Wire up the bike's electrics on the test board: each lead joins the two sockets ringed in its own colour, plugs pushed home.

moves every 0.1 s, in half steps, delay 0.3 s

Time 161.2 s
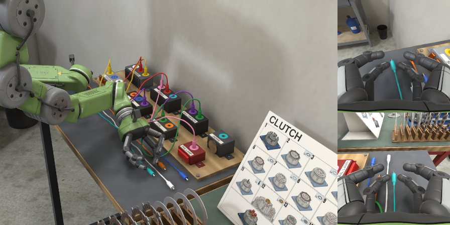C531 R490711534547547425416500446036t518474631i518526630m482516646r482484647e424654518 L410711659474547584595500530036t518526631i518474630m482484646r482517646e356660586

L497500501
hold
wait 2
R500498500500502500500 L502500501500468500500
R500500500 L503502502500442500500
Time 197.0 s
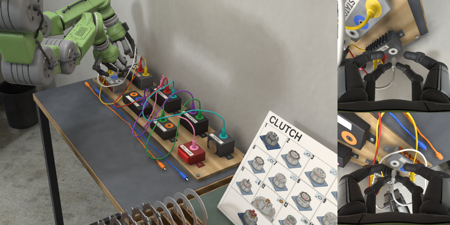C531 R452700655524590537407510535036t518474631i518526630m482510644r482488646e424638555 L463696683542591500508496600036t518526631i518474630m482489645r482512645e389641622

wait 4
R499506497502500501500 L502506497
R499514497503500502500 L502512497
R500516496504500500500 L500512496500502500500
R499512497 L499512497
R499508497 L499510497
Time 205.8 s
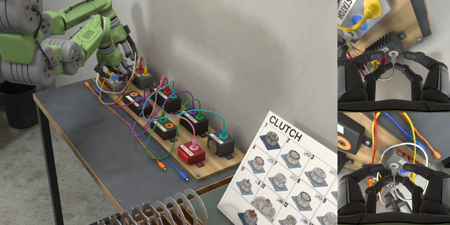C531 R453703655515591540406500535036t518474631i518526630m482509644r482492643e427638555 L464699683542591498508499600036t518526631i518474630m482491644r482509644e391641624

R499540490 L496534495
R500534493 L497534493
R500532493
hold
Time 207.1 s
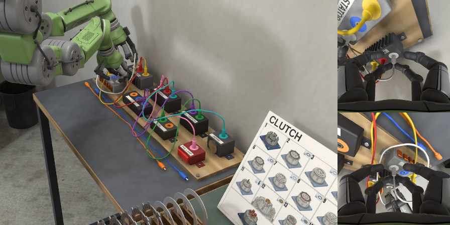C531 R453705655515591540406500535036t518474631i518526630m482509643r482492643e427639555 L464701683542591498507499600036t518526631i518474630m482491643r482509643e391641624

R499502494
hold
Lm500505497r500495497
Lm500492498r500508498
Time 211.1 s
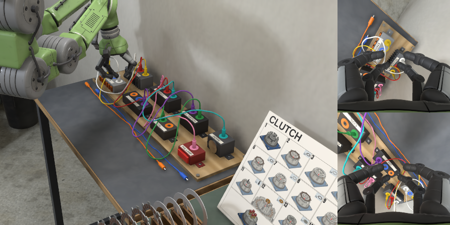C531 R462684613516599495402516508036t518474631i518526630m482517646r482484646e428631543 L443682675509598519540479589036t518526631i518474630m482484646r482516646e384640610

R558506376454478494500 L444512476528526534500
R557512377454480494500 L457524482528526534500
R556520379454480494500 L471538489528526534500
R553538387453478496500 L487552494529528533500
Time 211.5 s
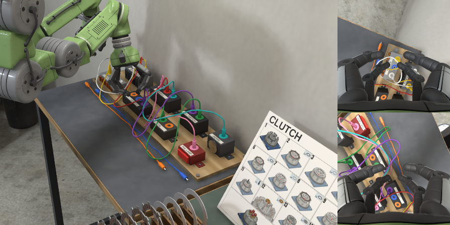C531 R475685586522592467403518487036t518474631i518526630m482517646r482484646e430630536 L429683671491591540563475573036t518526631i518474630m482484646r482516646e376646599

R550558395453478496500 L497564498529528533500
R546572406454480494500 L500568500529526533500
R537578419458480495500 L500568500527526532500
R525572445465482495500 L501564498525524528500
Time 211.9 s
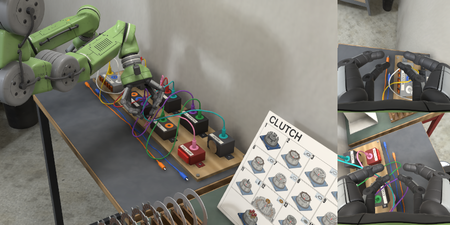C531 R488689560532576443407513466036t518474631i518526630m482517646r482484646e430638529 L422690669479577561582480553036t518526631i518474630m482484646r482516646e369652591

R512564470474486496500 L502556497523522524500
R503546488483490496500 L502540497517516518500
R500530496489494498500 L500526496511510512500
R498514499496496500500
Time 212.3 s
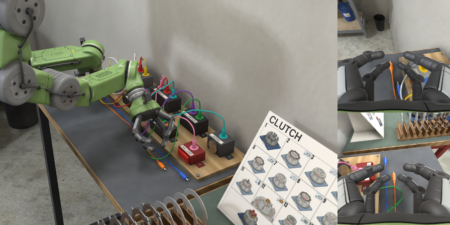C531 R497704543542554428413503451036t518474631i518526630m482516646r482484646e430649526 L422705669476557579594493533036t518526631i518474630m482484646r482516646e367657589

R498504499 L497502498502502501500
hold
hold
hold
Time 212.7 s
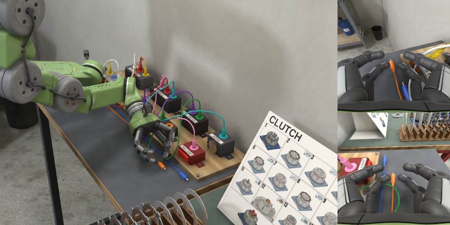C531 R497711541547547425415500447036t518474631i518526630m482516646r482484646e430651528 L423711669478547585597500525036t518526631i518474630m482484646r482516646e367659589

hold
hold
hold
R497500501 L499500502
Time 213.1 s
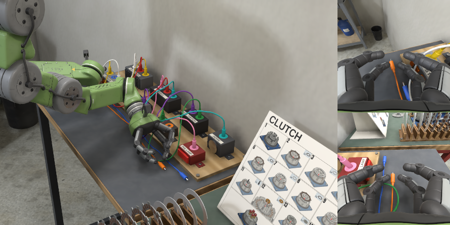C531 R497711541547547425415500447036t518474631i518526630m482516646r482484646e430651528 L422711669478547586597500524036t518526631i518474630m482484646r482516646e367659589

hold
hold
hold
hold
R501510503498504499500 L497508498500498500500
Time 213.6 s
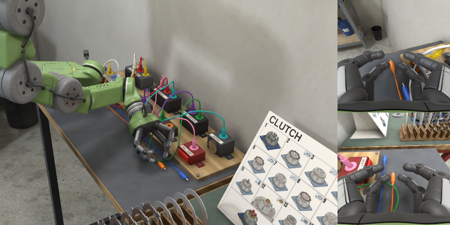C531 R497711542547547425415500447036t518474631i518526630m482516646r482484646e430651528 L423711670478547586597500524036t518526631i518474630m482484646r482516646e367659589

R500518507498506499500 L495516497502494501500
R498514506498506499500 L496516495503490499500
R494508501497504498500 L495512492503482499500
R484504495495506497500 L487508483503460502500
R479504489495508497500 L482502477507444504500
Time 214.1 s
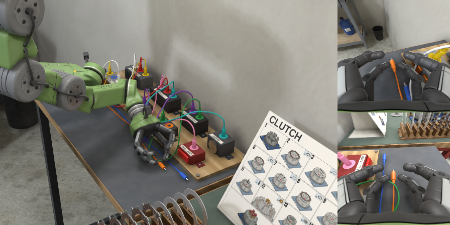C531 R497714543545546424414500449036t518474631i518526630m482516646r482484646e432651531 L422713669476546585596500527036t518526631i518474630m482484646r482516646e368660590

R489506488495506497500 L489500488507458504500
R501508491497504498500 L496504502503482502500
R503506495 L497506505502494501500
R503504499 L499504502
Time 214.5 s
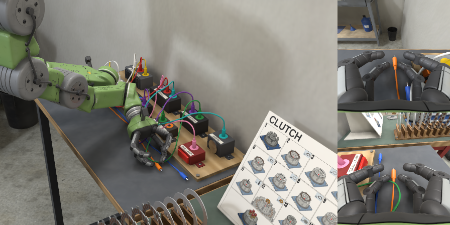C531 R494715541543542420412500453036t518474631i518526630m482516646r482484646e433651533 L419715666451542576584500554036t518526631i518474630m482484646r482516646e380659594

L500502500
Rm500500501
Rm500499501r500499501 Lm500499501r500501501
Rm500500502
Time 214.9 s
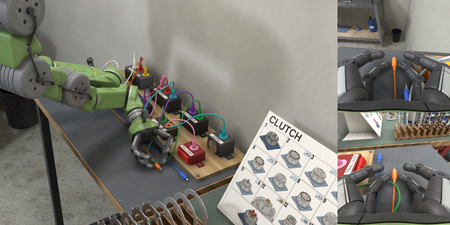C531 R495716541542541419411500454036t518474631i518526630m482517646r482485646e434651535 L419716667447541574581500558036t518526631i518474630m482484646r482516646e386658596

hold
Rm500500501r500499500 Lr500502501
R499502497500502500500 Lr500503500
R500502496m500501499 L499500502500502500500
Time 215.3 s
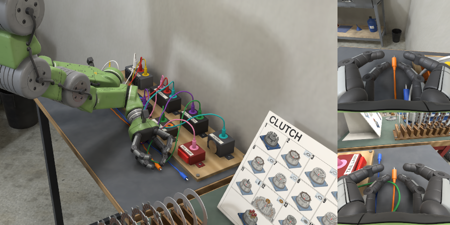C531 R495716541542541419411500454036t518474631i518526630m482516647r482485647e435651535 L419716667447541574581500558036t518526631i518474630m482484647r482516647e386658596

R502500494500502500500m500501498 L499498502500504500500
R502500494500504500500m500502498 L499500502500504500500m500500499r500499500
R502500494m500501499 Lm500501499
L500500500r500498500
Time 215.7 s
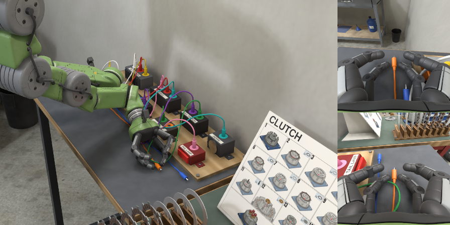C531 R495716541541541419411500455036t518474631i518526630m482516647r482485646e435651536 L419716667448541575582500557036t518526631i518474630m482483647r482518647e386658596

Rm500499501 Lr500497500
hold
Lr500497499
Lm500510499r500500499
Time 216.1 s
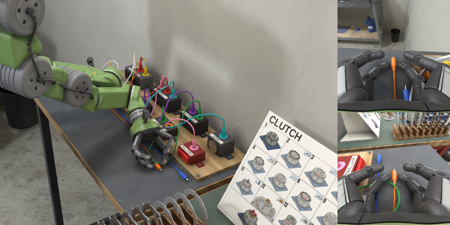C531 R496716540540541418410500457036t518474631i518526630m482517645r482484646e435651536 L419716667449541576583500556036t518526631i518474630m482484646r482517647e385659596

Lm500517493r500488497
Rm500499501 Lm500517493r500482492
Lm500517491
Lm500517491
hold
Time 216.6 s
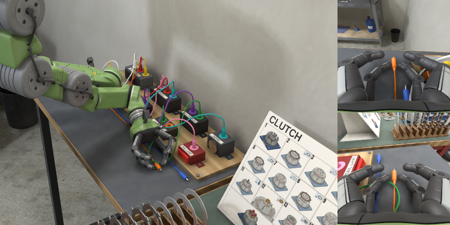C531 R496716540540541418410500456036t518474631i518526630m482516646r482484646e435651536 L419716667449541576583500556036t518526631i518474630m482491645r482515646e385659596

Rm500501499
hold
Rm500502498
Rm500502499
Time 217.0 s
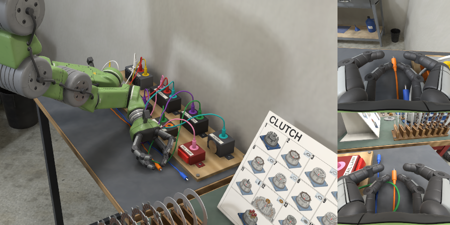C531 R496716540540541418410500457036t518474631i518526630m482516647r482484646e435651536 L419716667449541576583500556036t518526631i518474630m482492644r482514646e385659596

Rm500501500
Rm500500501
Rm500499501
Rm500491501r500510499
Rm500482492r500517493
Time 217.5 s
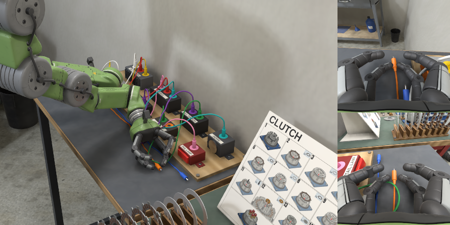C531 R496716540540541418410500456036t518474631i518526630m482517646r482484646e435651536 L419716667449541576583500556036t518526631i518474630m482492644r482514646e385659596

Rm500483492r500517493
Rr500518491
R498500499
hold
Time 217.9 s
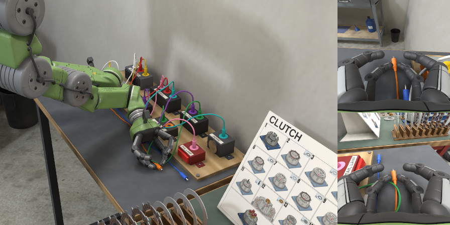C531 R496716540540541418410500457036t518474631i518526630m482512646r482489646e435651536 L419716667449541576583500556036t518526631i518474630m482492644r482514646e385659596

Rm500486494
Rr500516492
hold
hold
